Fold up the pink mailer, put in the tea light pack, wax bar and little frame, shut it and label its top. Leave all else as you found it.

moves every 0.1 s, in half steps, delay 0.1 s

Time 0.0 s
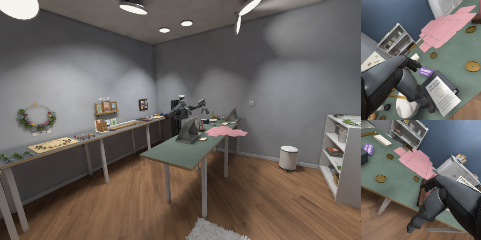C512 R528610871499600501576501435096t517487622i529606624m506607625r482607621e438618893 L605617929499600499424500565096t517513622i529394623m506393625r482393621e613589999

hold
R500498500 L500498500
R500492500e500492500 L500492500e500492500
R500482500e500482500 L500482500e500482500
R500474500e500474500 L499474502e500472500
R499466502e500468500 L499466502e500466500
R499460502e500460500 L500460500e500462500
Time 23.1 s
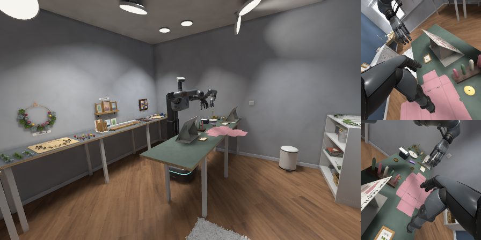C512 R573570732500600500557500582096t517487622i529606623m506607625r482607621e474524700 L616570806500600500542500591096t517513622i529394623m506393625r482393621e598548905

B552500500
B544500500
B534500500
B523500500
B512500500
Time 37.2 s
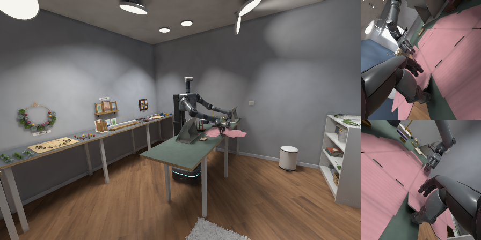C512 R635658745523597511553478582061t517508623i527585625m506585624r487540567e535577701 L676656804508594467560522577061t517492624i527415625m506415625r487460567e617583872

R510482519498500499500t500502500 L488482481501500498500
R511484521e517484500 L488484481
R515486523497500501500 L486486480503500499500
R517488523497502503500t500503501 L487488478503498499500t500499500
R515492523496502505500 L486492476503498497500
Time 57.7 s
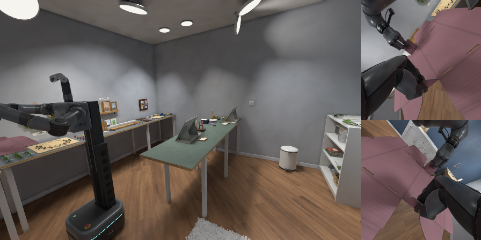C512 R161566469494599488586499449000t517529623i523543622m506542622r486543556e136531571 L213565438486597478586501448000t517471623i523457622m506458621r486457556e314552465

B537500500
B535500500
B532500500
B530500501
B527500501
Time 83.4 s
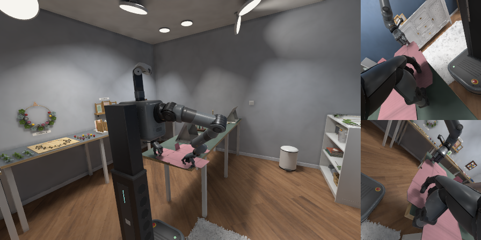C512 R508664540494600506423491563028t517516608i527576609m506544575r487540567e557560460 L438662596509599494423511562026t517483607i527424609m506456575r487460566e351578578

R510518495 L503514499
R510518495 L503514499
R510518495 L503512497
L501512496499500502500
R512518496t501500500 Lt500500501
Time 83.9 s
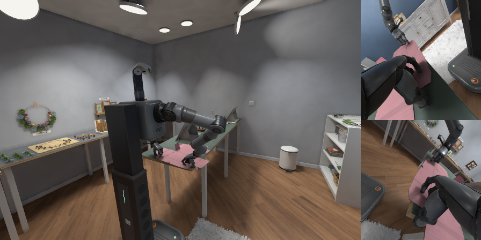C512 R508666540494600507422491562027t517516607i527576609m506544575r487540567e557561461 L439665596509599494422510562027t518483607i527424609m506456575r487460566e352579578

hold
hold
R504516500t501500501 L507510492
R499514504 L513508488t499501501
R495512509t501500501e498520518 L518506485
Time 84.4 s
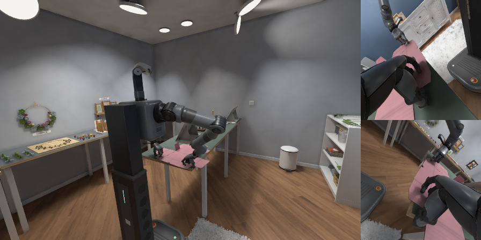C512 R508666540494600506422492563027t517517607i527576609m506544575r487540567e557561461 L439665596508600495422510562026t518483607i527424609m506456575r487460566e352579578

R497510509500500504500 L516506487
L512506490t500501501
R503510503
Lt499499500
Lt499498500
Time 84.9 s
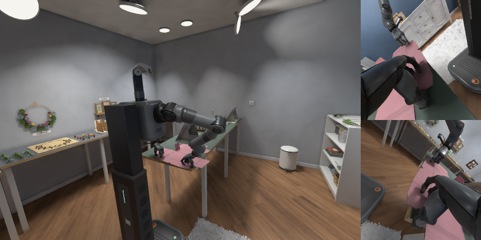C512 R506665542494600506423492563029t518515608i527576609m506544575r487540567e557562462 L441664594508600495422509562029t518486608i527424609m506456575r487460566e353580578

R504510501t500502500 L507506492t499497500
R506502502 L508498490498500499500
R506490502t500503500 L509486486t499496499
R505478504501496503500 L512476485498500499500
R502470505t500504498 L514470484t500495498
R495466509t500505498 L520466482
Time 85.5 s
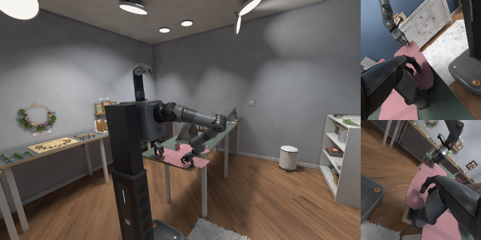C512 R506662542494600506422491562030t518514609i527576609m506544575r487540567e558560461 L441661594508600494422510561030t517486609i527424609m506456575r487460566e351579578

R488464515t500506497 L527464478498500499500t500494497
R477464521502498505500 L536464473496500499500t500493497
R468468529504498508500t500507497 L543468465495502496500
R462478535509498512500 L549478458491502490500t500494498
R458492538511496517500t500506498 L552492457484502486500
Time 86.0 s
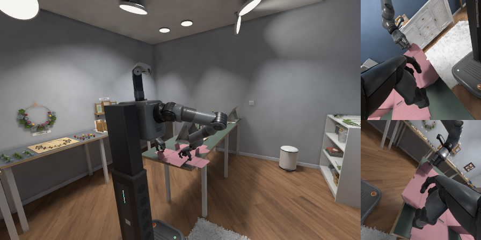C512 R500650547492599508423489562027t517517607i527576609m506544575r487540567e558556460 L447649589510599494422512561025t517482607i527424609m506456575r487460566e351576579

R462508533514498526500 L548506462480502480500
R476508530521498529500t500501500 L545504472477500475500t501500501
R487504523523496525500t500500501 L533498474478498473500t500501501
R485506512519498528500t500499501 L527500474478500473500t500501501
R486512508521500529500t500498501 L523504479478500473500t500502501
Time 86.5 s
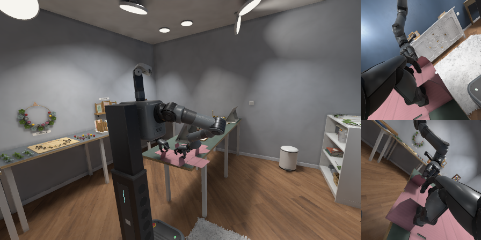C512 R489648556471593523427463557024t517520606i527576609m506544575r487540567e557564463 L458647580531592476427539557024t517480607i527424609m506456575r487460566e354583576

R488514510522500532500t500498501 L521510482478500473500t500502501
R489520513523500530500t500498501 L518520485478500473500t500502501e510532467
R489526513521500529500t500498501 L517526487478500473500t500502501
R487534512521500529500 L518532485478500473500
R485536512520500527500t500498501 L521534484480500473500
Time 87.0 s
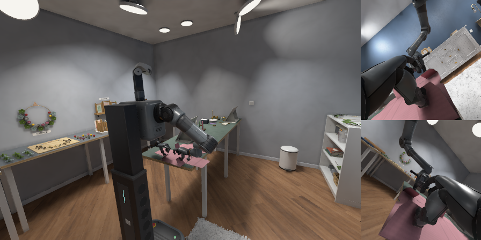C512 R483651560447574542442433546026t517517607i527576609m506544575r487540567e541587454 L464650576553574459442567546026t517483608i527424609m506456575r487460566e359593569

R490500509506500507500 L515498488494500493500t500501500
R500456506488500485500e560448518 L508454496512500515500
R513438499480500473500 L500436506522502527500
R529444491476500472500 L493440519523502530500e447430545
R557460489477502475500t500501499 L483458545520500527500t500499500e461434543
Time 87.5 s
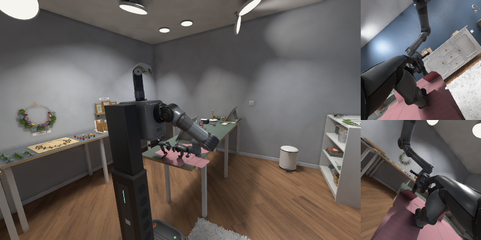C512 R483644562451579538438438548028t517516608i527576609m506544575r487540567e543585455 L465643575549578462439562549028t517484608i527424609m506456575r487460566e359592569

R584480486481502476500 L475478569517500523500
R597494485484500479500 L468490580515500523500
R598502483485500482500 L464498581514500520500
R596506482487498484500 L464504581513500517500
R596506482487498484500 L464506581513500517500
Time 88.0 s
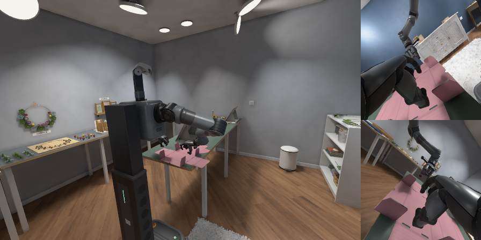C512 R505639557469592525428460557027t517517607i527576609m506544575r487540567e555563455 L456638595532591475428540556027t517483608i527424609m506456575r487460566e355579580

R596506482487500483500e517456523 L465506583513500517500
R596508482487500483500 L465506583513500517500
R596508482487500484500 L465506583513500517500
R594508481487500484500 L466506581513502517500
R594508481487500484500 L467504579513502517500e513478522
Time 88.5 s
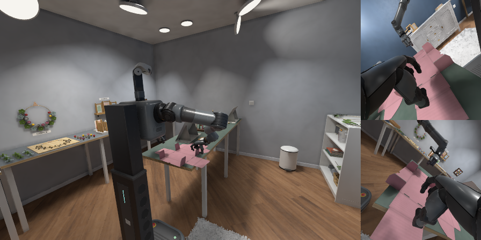C512 R530639553483598514424478560027t517517607i527576609m506544575r487540567e558555456 L445639619518597486423522560027t517483608i527424609m506456575r487460566e358574586

R589508484487500484500 L466504575513500517500
R559506490491500490500 L478504549509500512500
R525504494 L494504517
hold
hold
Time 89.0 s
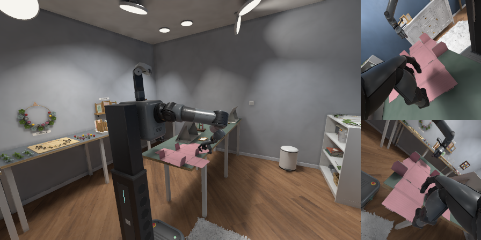C512 R544640550491599507422489562027t517517607i527576609m506544575r487540567e558552457 L439639633509599493422511562027t517483608i527424609m506456575r487460566e362571591

hold
hold
R506508500
R507508498 L503502499
L503502499
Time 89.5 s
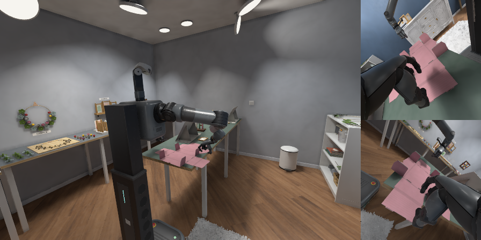C512 R544640550492599507422489562027t517517607i527576609m506544575r487540567e558552457 L439639632508599493422511562027t517483608i527424609m506456575r487460566e362571591

R505506498
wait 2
R506542500498498499500 L503538497
R508578501e500538536 L504576495502498501500
R511594500e496546539 L504592495
R512590502e493542536 L505586498
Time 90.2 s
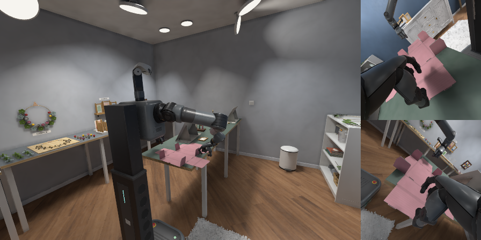C512 R545648550492599507422489561027t517517607i527576609m506544575r487540567e558558460 L440647632509599494422511561027t517483608i527424609m506456575r487460566e365574590

R507572498 L503566497
R507548498 L501544496
R505536498 L500532496
R504530500 L502526494
R500520504 L509516493
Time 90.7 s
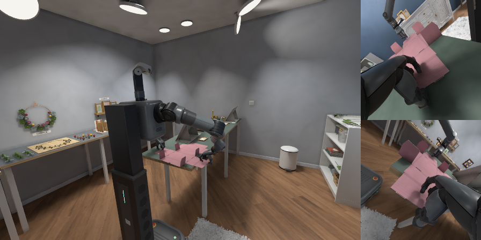C512 R545664550492599507422489561027t517517607i527576609m506544575r487540567e555568465 L440663632509599494421510561027t517483608i527424609m506456575r487460566e371581589

R495512509 L515508488
R491506512 L518508485
R491506512 L516508487
L513508488t500500501
hold
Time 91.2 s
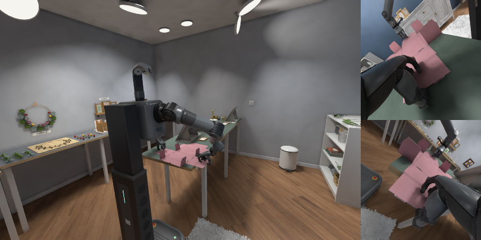C512 R543666552492599507422490561028t517515608i527576609m506544575r487540567e555570467 L442664631508600495421509561028t518484607i527424609m506456575r487460566e372582588

hold
Rt500501500i500499500 Lt499498500
R500502506t501505499i500495499m500500499r500500499 L508508490
R500496506t501509499i500492498m500500497r500500497 L510500491t499497500
R500488504t500512498i499491498 L512490490
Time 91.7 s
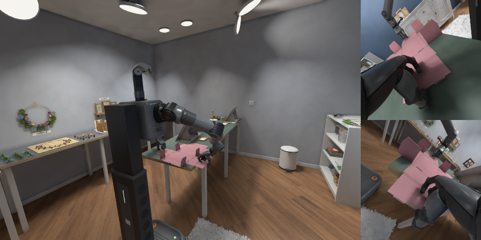C512 R543666552492599507422490561028t518514609i526573608m506544574r487540566e555570467 L442664630508600495421509561029t517485608i527424609m506456575r487460566e372582588

R500480506t500503498i501504501m500500502r500500501 L514480490
R495476507t500503498m500500503 L514470490t499495498
R491474507 L515468488
Rt500504498r500500501 L515480488t500494497
R496500505t500504497 Lt500493497
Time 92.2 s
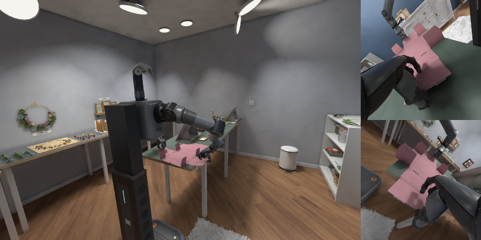C512 R543659553493600507422490561029t517514609i527575609m506544575r487540566e556566465 L443658630508600495421509561030t517486609i527424609m506456575r487460566e369580589

Rt500505497
R504504500500500500500 L503500497500500500500t500493497
Lt500493497
R502506501t500503498
Lt501496498
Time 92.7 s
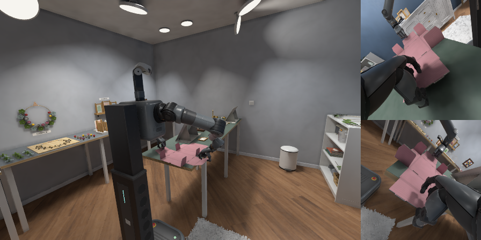C512 R544659552494600507422491562026t517517607i527575609m506544575r487540567e556565464 L443658630508600495421509560026t517482607i527424609m506456575r487460566e368580588

hold
Lt501497498
R493512506500498504500t500501499 L512506491498502499500t500498498
R488518510500498506500 L517512489496502499500t500499499
R483506513 L523502485
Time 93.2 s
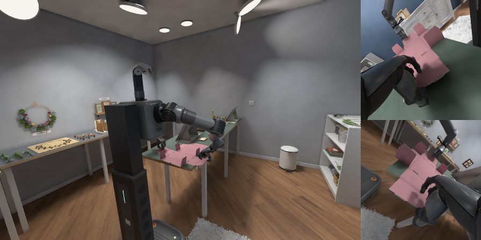C512 R544660552493599507422490561027t518516607i527575609m506544575r487540567e556565464 L443659630508600495421509561025t518482607i527424609m506456575r487460566e369580589

R479486516 L526482482496502499500
R473474520 L530468477
R468470524t499506498 L536464473
R460472528t499506498 L543468469
R456478533t499506498 L547476466t499496498
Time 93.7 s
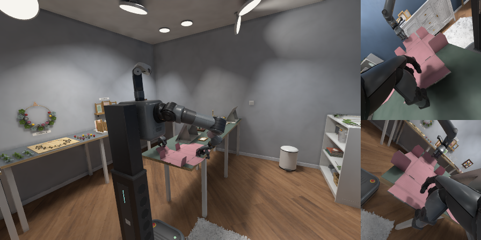C512 R540652555493600506422490562029t517514608i527575609m506544575r487540567e557563464 L446651627508600495421510561027t518484607i527424609m506456575r487460566e368578589

R455488537t500506498 L551484465
R457494535 L551488465
R475470523t500501500e508480524 L536464477t499500500
R493434508e512456507 L516430491t499501501
R503440497t500498501e510460502 L503436497500500500500t500503501
